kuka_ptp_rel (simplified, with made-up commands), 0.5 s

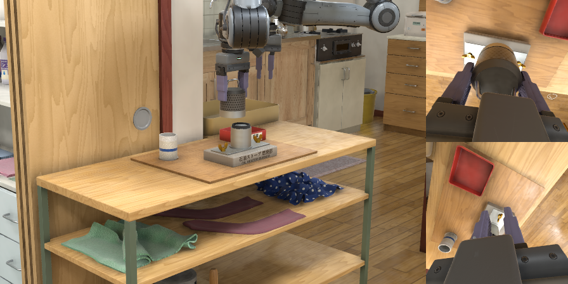R joints -12 23 -52 126 21 -101 89, 215 -80 228, 0 0 -100, -82 -58 0, 24. L joints -23 19 -38 122 -8 -93 48, 196 88 189, 0 0 -100, -4 -100 0, 73. Torso joints 681. Base. Camera -1145 1604 547, 66 -71 -24, -73 -68 0

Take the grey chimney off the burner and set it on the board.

R: PTP_REL {A1 0.87, A2 -0.27, A3 -2.92, A4 -2.28, A5 -0.19, A6 1.82, A7 3.37}
L: PTP_REL {A1 7.43, A2 -9.22, A3 8.08, A4 -14.25, A5 -4.86, A6 3.09, A7 -16.57}
L: GRIP(63.2)
